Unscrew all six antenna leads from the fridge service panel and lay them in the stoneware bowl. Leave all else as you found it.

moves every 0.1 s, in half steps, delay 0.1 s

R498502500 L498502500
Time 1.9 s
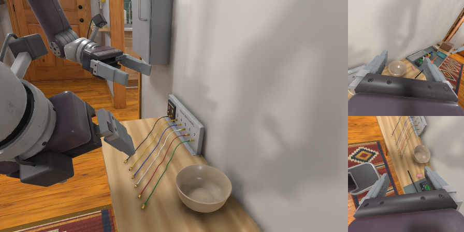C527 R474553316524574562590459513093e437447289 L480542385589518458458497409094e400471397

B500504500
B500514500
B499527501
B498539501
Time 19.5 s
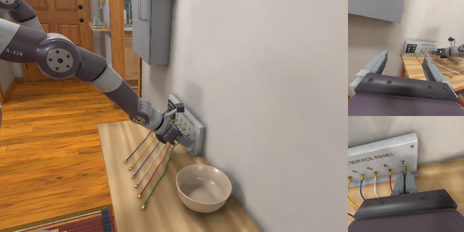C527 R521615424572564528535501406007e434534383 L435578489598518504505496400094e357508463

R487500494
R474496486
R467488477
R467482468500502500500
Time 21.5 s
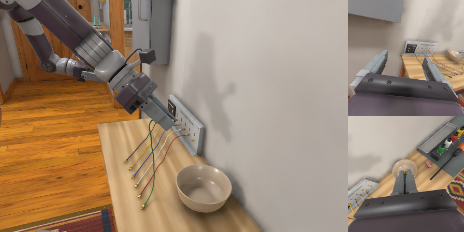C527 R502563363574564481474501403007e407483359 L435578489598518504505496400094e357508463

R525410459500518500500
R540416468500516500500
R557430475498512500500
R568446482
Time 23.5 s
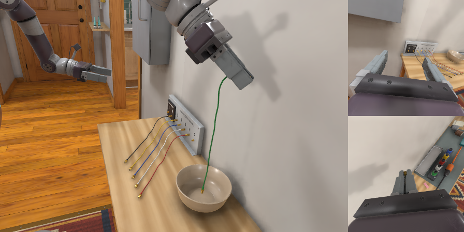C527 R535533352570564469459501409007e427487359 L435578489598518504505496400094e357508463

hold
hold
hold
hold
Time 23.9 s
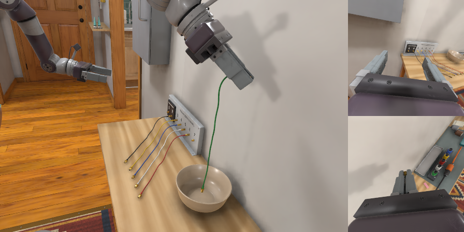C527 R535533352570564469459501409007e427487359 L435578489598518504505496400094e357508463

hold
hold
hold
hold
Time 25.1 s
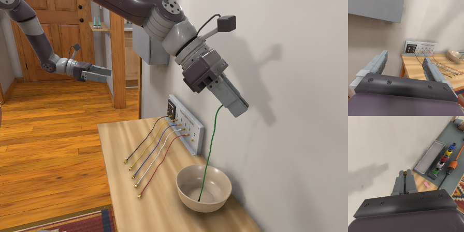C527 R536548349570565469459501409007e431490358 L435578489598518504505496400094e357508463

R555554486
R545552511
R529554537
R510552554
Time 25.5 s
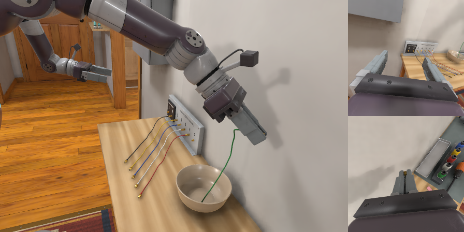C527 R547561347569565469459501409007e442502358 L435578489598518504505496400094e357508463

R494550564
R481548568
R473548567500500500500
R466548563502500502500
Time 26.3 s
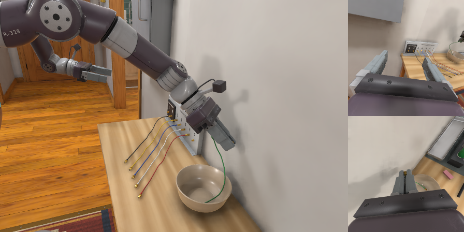C527 R540583372568566469459501409007e442511372 L435578489598518504505496400094e357508463

R436558484503500509500
R442560469504500511500
R452562456506500513500
R466564448507500517500
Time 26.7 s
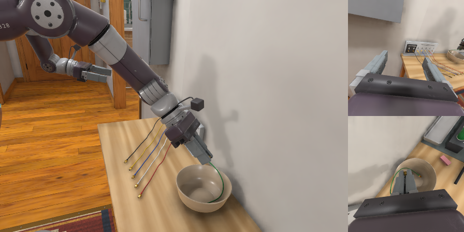C527 R526595370565571471459501409007e439510371 L435578489598518504505496400094e357508463

R482566447507500521500
R501566456509500522500
R515562468509500520500
R522550479508500515500
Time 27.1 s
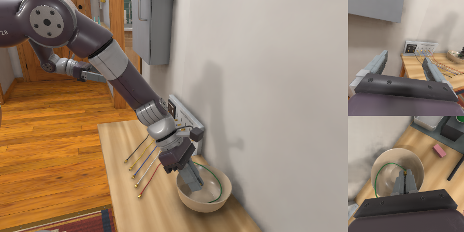C527 R522609360554581476459500409007e444514365 L435578489598518504505496400094e357508463

R520538489506500511510
R511520496503500507509
hold
hold
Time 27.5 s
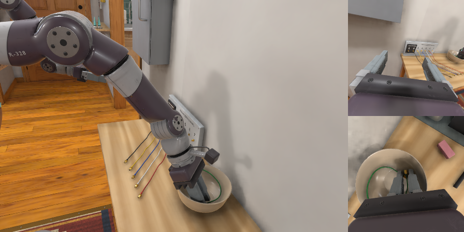C527 R526618357545587480458501409016e451520362 L435578489598518504505496400094e357507463

R498502500
hold
hold
hold
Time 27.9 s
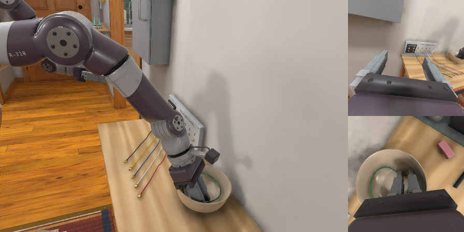C527 R526618357545587480459501409016e451520362 L435578489598518504505496400094e357508463

hold
hold
hold
hold
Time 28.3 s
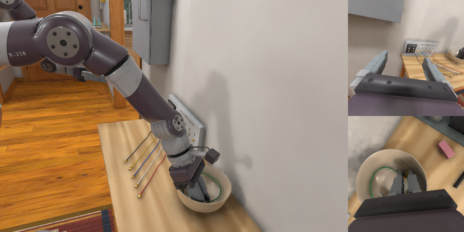C527 R526618357545587480459501409016e451520362 L435578489598518504505496400094e357508463

hold
hold
R494482499500500498500
R489460502499500496500
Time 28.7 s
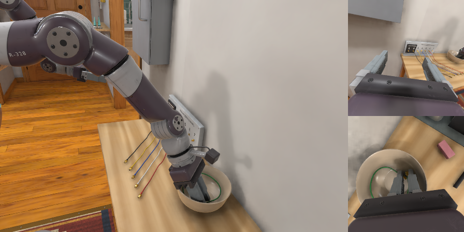C527 R526618357545587480459500409016e451520362 L435578489598518504505496400094e357508463

R484440512497498493500
R474432524495492491500
R466428545494486485500
R463434567493478481500
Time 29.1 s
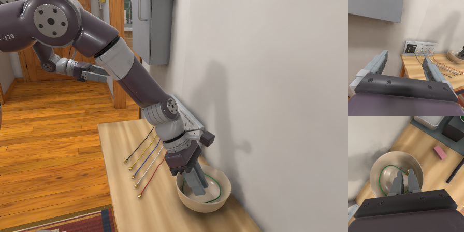C527 R523606360550584479461501408016e445510364 L435578489598518504505496400094e357508463

R471452582495472479500
R482470590497470479500
R494486590497468481500
R502496591499468484500
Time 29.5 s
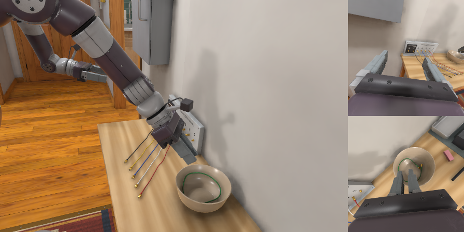C527 R518594377566574487480501402016e433504369 L435578489598518504505496400094e357508463

R505506596500466486500
R504510602500466486500
R495514607502466490500
R487516609501468494500
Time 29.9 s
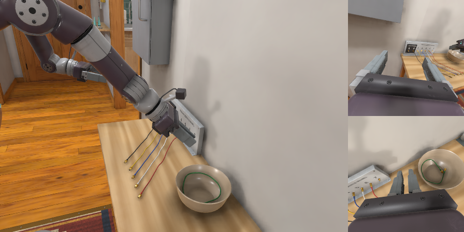C527 R520595398575566503504500400016e430511375 L435578489598518504505496400094e357508463

R480518610503468496500
R475524607504468499500
R480534590504474501500
R491546569506482501500
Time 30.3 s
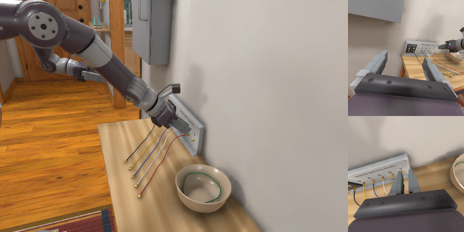C527 R517599422574564521527501404016e429518382 L435578489598518504505496400094e357508463

R503554547508490503500
R510554528510496504500
R510544514510498504500
R505530505508500501500
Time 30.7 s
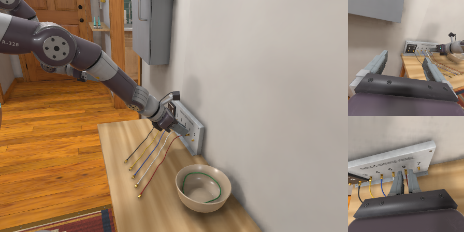C527 R517610433570564530535506406016e431530386 L435578489598518504505496400094e357507463

R502516502506500501500
hold
hold
hold
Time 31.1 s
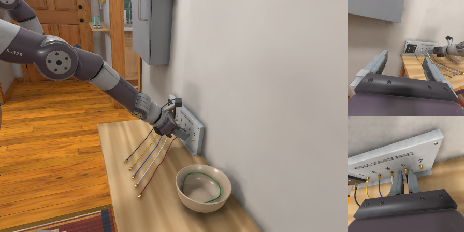C527 R518614434570564533535510407016e431536386 L435578489598518504505496400094e357507463

R502508498506500501500
R504514501510500504484
hold
R500504498
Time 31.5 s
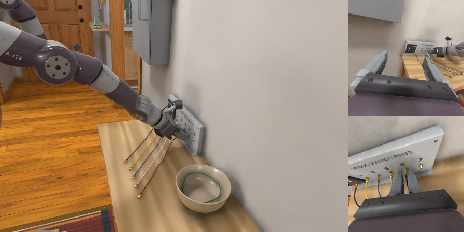C527 R519615434569564535535513407016e431539384 L435578489598518504505496400094e357508463

hold
hold
R500504498487500494500
R500504498472500487500
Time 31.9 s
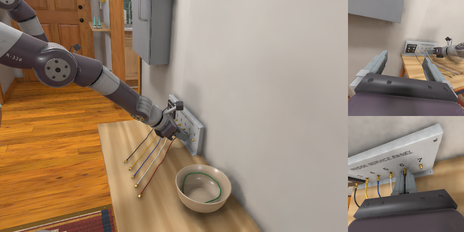C527 R519615434569564535535513407007e431540384 L435578489598518504505496400094e357508463

R501504496466500484500
R501504496466498486500
R501504496466498486500
R499504496468500487510
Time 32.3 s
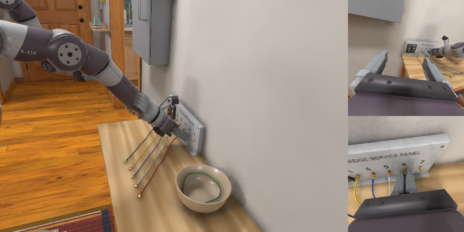C527 R519615433576563518534485407007e434533393 L435578489598518504505496400094e357508463

R498504498479500493505
hold
hold
R498498498
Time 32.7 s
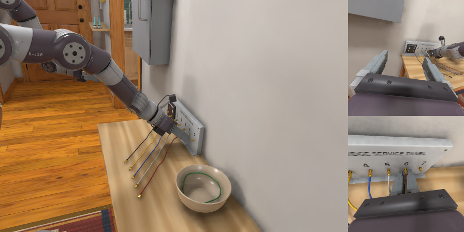C527 R519616433578562510533472410012e434533397 L435579489598518504505496400094e357508463

R497490506504500501500
R496482512508500503500
R500486500510498504500
R504496488510498504500
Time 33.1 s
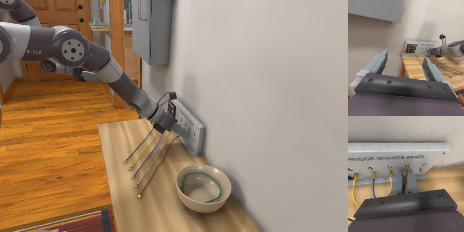C527 R519613434578562512534475409012e434532397 L435578489598518504505496400094e357508463

R504518486510500504500
R502534490510500504500
R498530500508500503500
R494512509508500503500
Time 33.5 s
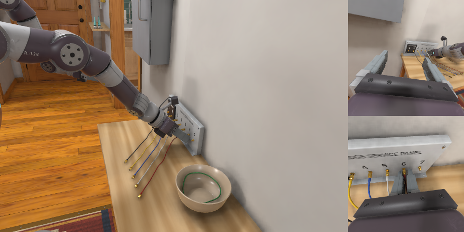C527 R520617433576563517535482408012e435533394 L435578489598518504505496400094e357508463

R492484513510500504500
R495464507510500504500
R498470498510500504500e502468490 Le498498498
R504492488510498504500
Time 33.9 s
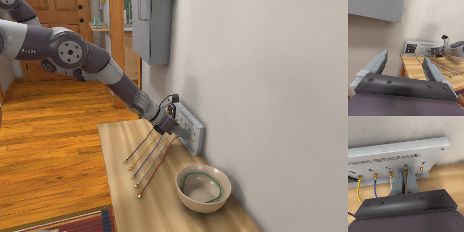C527 R519613434575563520535489407012e434532393 L435578489598518504505496400094e357508463

R504522486510498504500
R501536494510500504500
R495530503510502504500
R492508511508500503500
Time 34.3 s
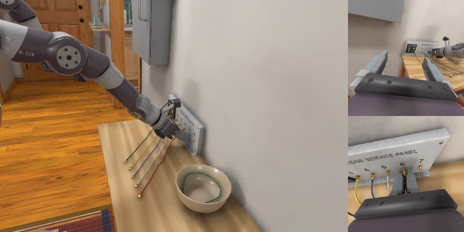C527 R520617433573564525535497406012e435534390 L435579489598518504505496400094e357508463

R492482509
R496464501502500500500
R499470494
R502492486
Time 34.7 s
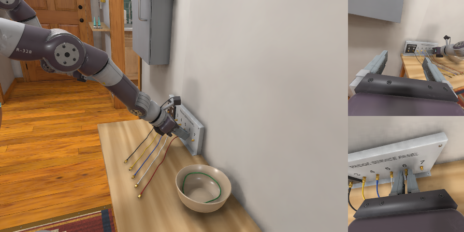C527 R519613434572564527535500406012e434532390 L435578489598518504505496400094e357508463

R504520488
R503538496
R497532504
R494508511
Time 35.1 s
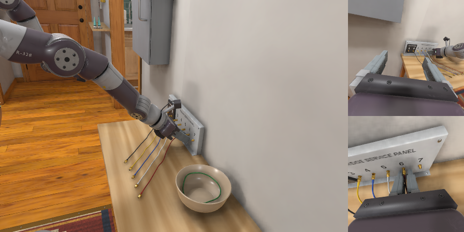C527 R519618433572564527535500406012e434535389 L435579489598518504505496400094e357508463

R494480509
R496464501
R499470492
R504492486
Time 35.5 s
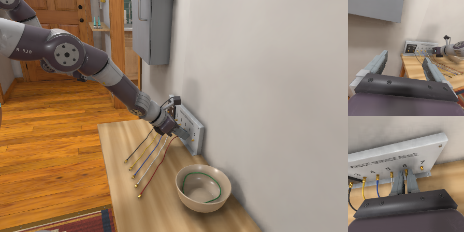C527 R519613434572564527535500406012e434532390 L435578489598518504505496400094e357508463

R504512488
R501522494
R498518500
R495508503
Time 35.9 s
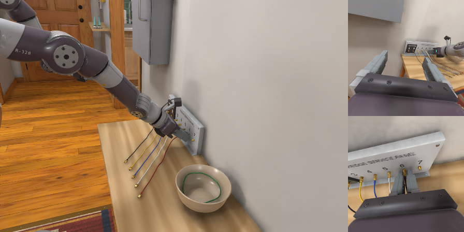C527 R520615433572564527535500406012e434533389 L435579489598518504505496400094e357508463

R495500503
R496500499
hold
R498500498500500500488
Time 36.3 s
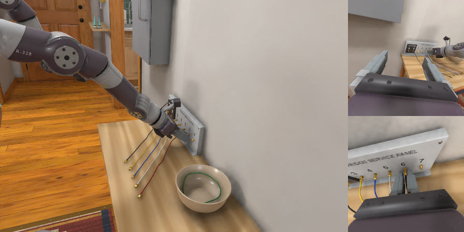C527 R519616434572564527535500406012e434534389 L435578489598518504505496400094e357508463

hold
hold
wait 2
R492502497
R489502494
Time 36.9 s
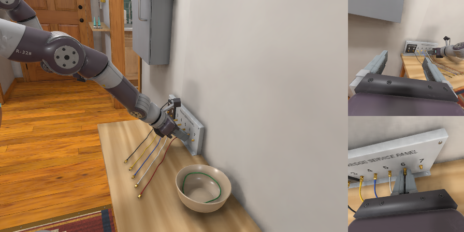C527 R519615434572564527535500406007e434534389 L435578489598518504505496400094e357508463

hold
hold
R498502498
hold
R496500497
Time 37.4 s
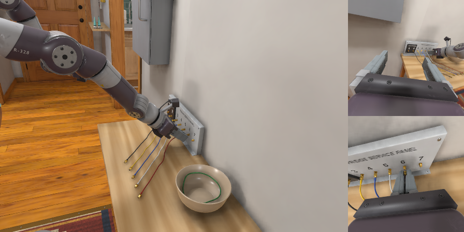C527 R518616433572564527535500406007e433534389 L435578489598518504505496400094e357508463

R487498494
R478494488
R471490479
R467486468500502500500
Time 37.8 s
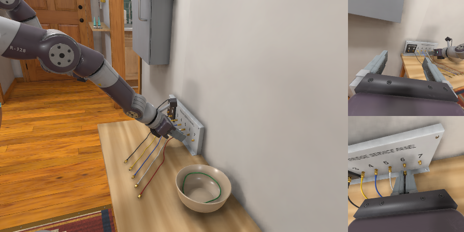C527 R515615432572564527535500406007e431532388 L435578489598518504505496400094e357508463

R466478456500506500500
R468470444500510502500
R472462435500514502500
R475458427500518500500
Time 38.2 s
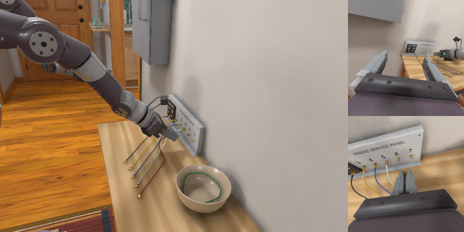C527 R508610424573564525532501405007e425525383 L435578489598518504505496400094e357508463

R481452418498522500500
R486448413498526502500
R490442409500530502500
R494438410500530500500
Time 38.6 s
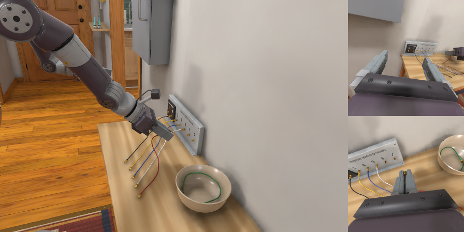C527 R503599407576564514517501401007e419512376 L435578489598518504505496400094e357508463

R496434412498530502500
R495430416498528502500
R490426421498528500500
R487422427498526500500
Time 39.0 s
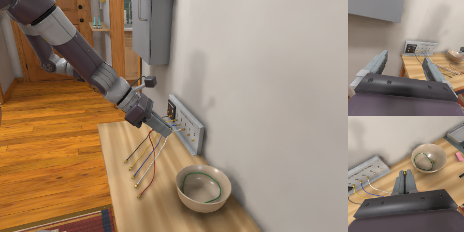C527 R501584389577564498496501400007e414499369 L435578489598518504505496400094e357508463

R487418431500526502500
R488414435500528502500
R493412440498526502500
R502412448498524500500
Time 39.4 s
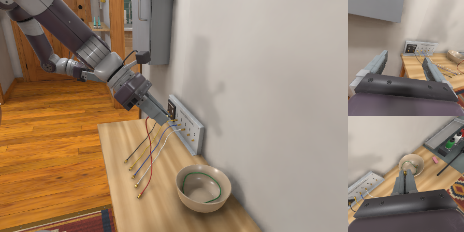C527 R498566375575564483477501403007e406486363 L435578489598518504505496400094e357508463

R514414452500520500500
R523416455500516500500
R539424458500512500500
R555434462500510500500
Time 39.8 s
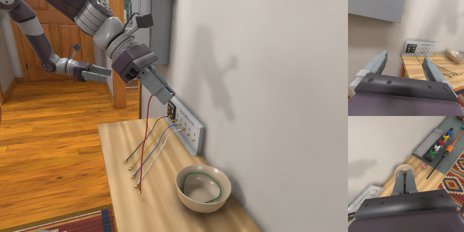C527 R501547364571564473463501407007e402478359 L435578489598518504505496400094e357508463

R568448466
R573462471498502498500
R575472475
R572480479
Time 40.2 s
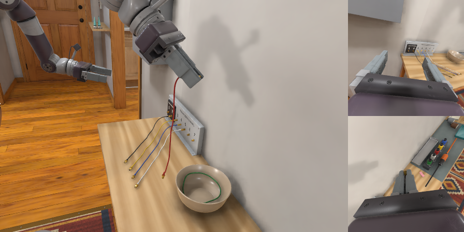C527 R514535357569565469459500409007e410478359 L435578489598518504505496400094e357508463

R565490484
R557498487
R544502491
R531502495
